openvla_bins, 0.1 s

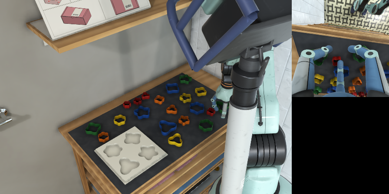R 361 68 1337, 3 79 61, -95 21 -23, 47, tips 0 -32 147, 27 16 146, -27 16 146. Base. Camera 1823, -3 -79 -62

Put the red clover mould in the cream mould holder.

126 126 130 128 133 132 86 128 128 128 128 128 128 128 128 128 128 128 128
